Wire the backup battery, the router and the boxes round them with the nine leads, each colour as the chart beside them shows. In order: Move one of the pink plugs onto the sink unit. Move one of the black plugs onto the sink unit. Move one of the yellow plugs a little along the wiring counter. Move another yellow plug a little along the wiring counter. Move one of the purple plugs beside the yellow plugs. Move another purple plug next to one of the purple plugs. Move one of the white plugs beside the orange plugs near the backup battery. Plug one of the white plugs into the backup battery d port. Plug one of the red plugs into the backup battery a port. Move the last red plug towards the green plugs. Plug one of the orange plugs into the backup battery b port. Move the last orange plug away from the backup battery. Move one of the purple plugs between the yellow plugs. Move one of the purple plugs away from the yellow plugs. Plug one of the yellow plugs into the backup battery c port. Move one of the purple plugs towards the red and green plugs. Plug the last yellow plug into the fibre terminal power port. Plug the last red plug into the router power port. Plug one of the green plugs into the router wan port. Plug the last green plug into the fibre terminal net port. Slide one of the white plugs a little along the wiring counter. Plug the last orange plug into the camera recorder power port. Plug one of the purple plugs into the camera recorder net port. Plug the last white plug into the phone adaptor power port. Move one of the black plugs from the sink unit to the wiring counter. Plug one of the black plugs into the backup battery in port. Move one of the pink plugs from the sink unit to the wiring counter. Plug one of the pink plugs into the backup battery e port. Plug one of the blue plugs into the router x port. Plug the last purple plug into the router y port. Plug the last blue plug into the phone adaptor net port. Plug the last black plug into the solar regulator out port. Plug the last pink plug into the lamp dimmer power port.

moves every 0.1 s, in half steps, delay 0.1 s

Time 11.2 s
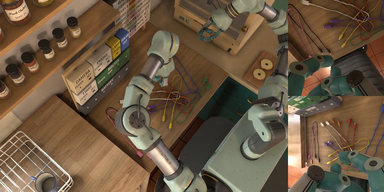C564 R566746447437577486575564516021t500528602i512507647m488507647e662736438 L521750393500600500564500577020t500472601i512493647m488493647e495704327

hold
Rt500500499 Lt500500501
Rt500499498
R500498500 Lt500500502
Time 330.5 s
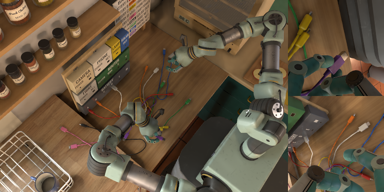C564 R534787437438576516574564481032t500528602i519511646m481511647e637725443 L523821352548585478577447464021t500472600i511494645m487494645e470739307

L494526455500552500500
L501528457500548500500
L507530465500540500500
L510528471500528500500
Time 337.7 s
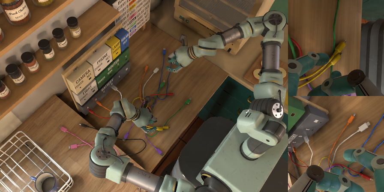C564 R534787437438576516574564481032t500528602i519511646m481511647e637725443 L520820371564577501577436501031t500471602i518489647m482490647e469748306

hold
hold
L512502495500502506500e504492515
L526506497499506511500e511486525
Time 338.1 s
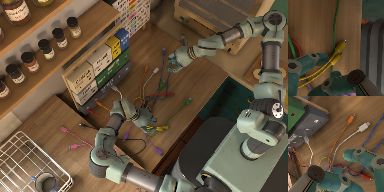C564 R534787437438576516574564481032t500528602i519511646m481511647e637725443 L520821371564577501577436501031t500472602i518489647m482490647e469748307

L546514495501510520500e518474540
L563518497502514527500
L571522495503516531500
L571524495501516533500
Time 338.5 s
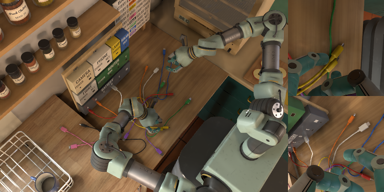C564 R534787437438576516574564481032t500528603i519511646m481511647e637724443 L528824371553584497584446495031t500471602i518489647m482490647e472743314

L556526495502512527500
L539526496501508517500
L520524496502504509500
L509520498501502504500
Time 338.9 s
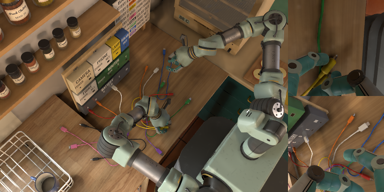C564 R534787437437576516574564481032t500528602i519511646m481511647e637724443 L536828371543590495590457490031t500471602i518489647m482490647e477740322

L503512497
L500506497
Lm500499500
Lm501498500
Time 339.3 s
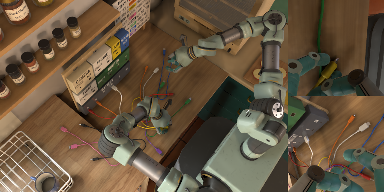C564 R534787436438576516574564481032t500528603i519511646m481511647e637724443 L536830371542591495590458490030t500471602i517491646m482491647e478740323

Lm501496500
Lm501495500
Lm501494500
Lm500494500
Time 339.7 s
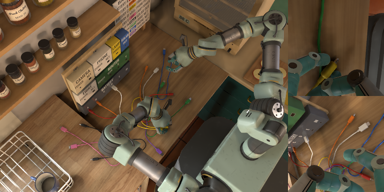C564 R534787437438576516574564481032t500528602i519511646m481511647e637724443 L536830371542591495590458490029t500471602i517491646m483489646e478740323

Lm499495501
Lm497496502
Lm495498503
Lm494499504
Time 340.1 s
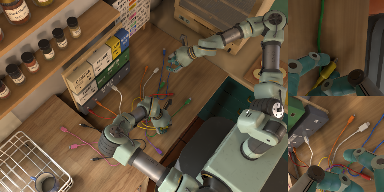C564 R534787437438576516574564481032t500528602i519511646m481511647e637724443 L536830371542591495590458490030t500472602i517491646m483488646e478740323

Li488507496m497501502
Lm510508497
Li487507495m512509494
Li488506494m512508495
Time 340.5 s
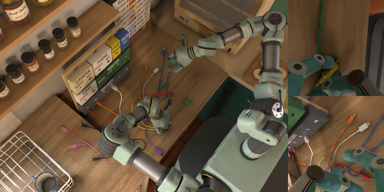C564 R534787437438577516574564481032t500528602i519511646m481511647e637724443 L536830371542591495590458490020t500471602i510497644m486494646e478741323

Li486504493
Li486502494m510505496
Li487500495m511504495
Lt500500499
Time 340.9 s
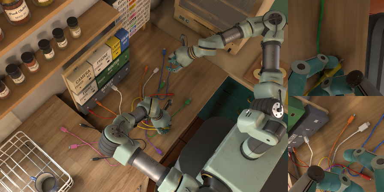C564 R534787437438576516574564481032t500528602i519511646m481511647e637724443 L536830371542591495590458490019t500472602i508500643m485496646e478741323

Li489499495m513503495
hold
hold
L502492496
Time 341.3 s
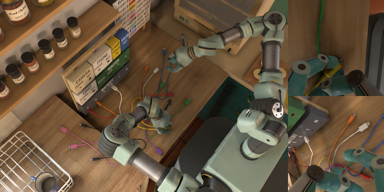C564 R534787437438576516574564481032t500528603i519511646m481511647e637724443 L536830371542591495590458490019t500471601i508500644m485496646e478741323

L503484497
L504470499500498500500
L504460505500496500500
L502456514500488500500
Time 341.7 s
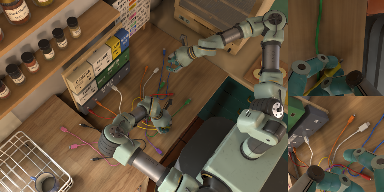C564 R534787437438576516574564481032t500528602i519511646m481511647e637724443 L536827371542591495590458490019t500472601i508500644m485496646e478739323

L499462527500478500500
L493474542500466500500
L487488553500458500500
L485502560502454499500
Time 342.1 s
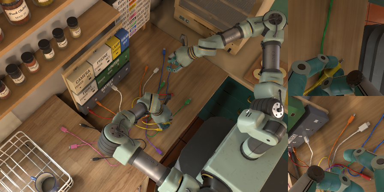C564 R534787437438576516574564481032t500528603i519511646m481511647e637724443 L535822377542591501591458504019t500471601i508500644m485496646e478736323

L488514560502454499500
L494522555503456500500
L500526547501460502500
L506528535501470502500e516512523
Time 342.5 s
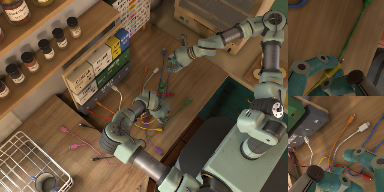C564 R534787437438577516574564481032t500528602i519511646m481511647e637724443 L534825387541590512587457526019t500472601i509500644m485496646e479739325

L506526523501480502500
L507520512
L507514505
L504506499500498500500
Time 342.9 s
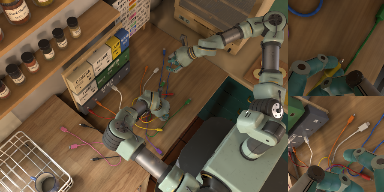C564 R534787437438576516574564481032t500528602i519511646m481511647e637725443 L535829391539591516584458533019t500471601i508500644m485496646e482740328

hold
hold
L500498497
hold
hold
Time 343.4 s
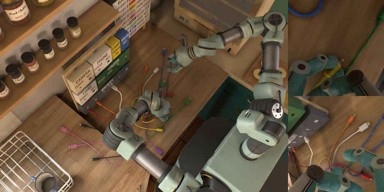C564 R534787437438576516574564481032t500528603i519511646m481511647e637725443 L535830390539591516584458534019t500471601i508499644m485496646e482741328

hold
hold
hold
Lt500501499i507496500m493496500
Lm492496499
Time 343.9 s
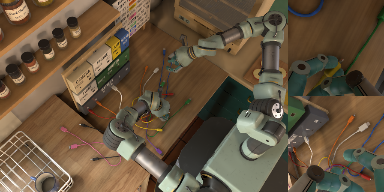C564 R534787437438576516574564481032t500528602i519511646m481511647e637725443 L535830390539591516584458534019t500471601i509499644m485496646e482741328

Li508496500
Li508496499m494497499
Lt500499501i508495501m500499501
Lt500499502i506497501m502501501
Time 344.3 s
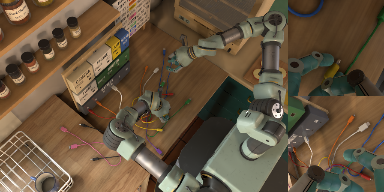C564 R534787437438576516574564481032t500528603i519511646m481511647e637725443 L535830391539591516584458534030t500472600i517495643m478492645e482741328

Li503498502m504502502
Lm505502502
Lm506502501
Lm505500501
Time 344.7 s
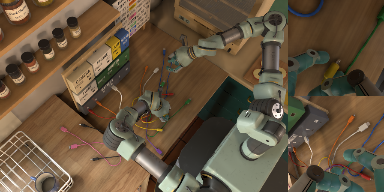C564 R534787437438576516574564481032t500528602i519511646m481511647e637725443 L535830390539591516584458534031t500471602i522492645m482495647e482741328

Lm502498500
Lm499496499
Lm494494499
Lm493494499
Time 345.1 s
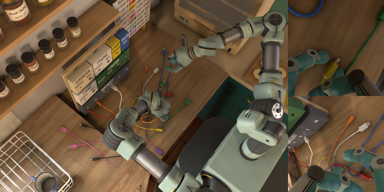C564 R534787437438576516574564481032t500528602i519511646m481511647e637725443 L535830391539591516584458534029t500472602i521492645m485494646e482741328

Lm492496499
Lm491497500
Lm493500501
L502494496m497503503
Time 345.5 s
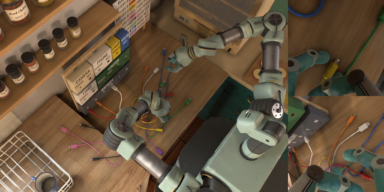C564 R534787437438576516574564481032t500528603i519511646m481511647e637725443 L535830391539591516584458534035t500471602i521492645m477491644e482741328

L502488496m506507501
L498480494502498499500m507505501
L492472491503492495500i499500500m509502500
L485468482505486491500i498499501m504496500
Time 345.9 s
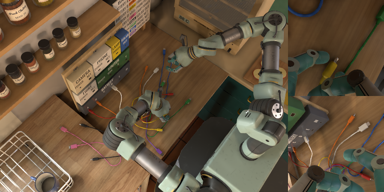C564 R534787437438576516574564481032t500528602i519511646m481511647e637725443 L535828390539591516584458534032t500471602i521492645m480496646e481739327

L474468472508478485500i498498501m501494500
L468472465510472481500i498498501m499495500
L461476460513468478500i498499501
L461478460513466478500i499499501m499498500
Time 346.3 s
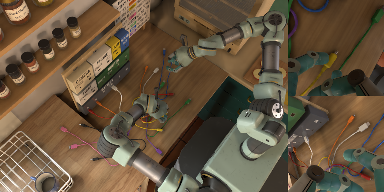C564 R534787437437576516574564481032t500528603i519511646m481511647e637725443 L531824387544586525576450542031t500471602i519490646m482491646e474739316

L461480460513468478500
L468484465513472481500
L476488471510478487500
L485492482508486491500
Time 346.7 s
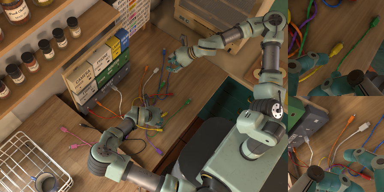C564 R534787436438576516574564481032t500528602i519511646m481511647e638725443 L525821381548579539561438549031t500471602i519489647m482490646e468741302

L494494490
hold
hold
hold
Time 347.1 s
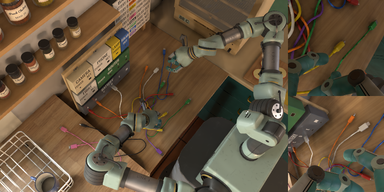C564 R534787437438576516574564481032t500528603i519511646m481511647e638725443 L523820380548576543557435551031t500471602i519489647m482490646e467742299

hold
Li493504500m506504500
hold
hold
hold
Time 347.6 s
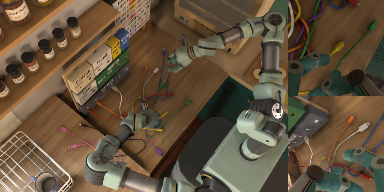C564 R534787437438576516574564481032t500528603i519511646m481511647e638725443 L523820380548576543557435551024t500471602i514492647m486492647e467742299

hold
Lm501500500
hold
hold
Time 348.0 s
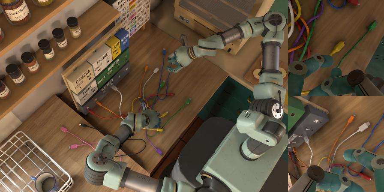C564 R534787437438576516574564481032t500528602i519511646m481511647e638725443 L523820380548576543557435551021t500471602i512493647m488493646e467742299

hold
Lt500500499
Lt500501498
hold
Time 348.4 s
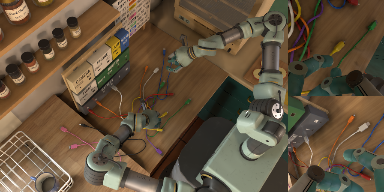C564 R534787437438576516574564481032t500528602i519511646m481511647e638725443 L523820380548576543557435551021t500472600i512493647m488493646e467742299

hold
Lt500500501
L504502499
L512510505498498501500
L522524513t500499501
L531536521498498504500
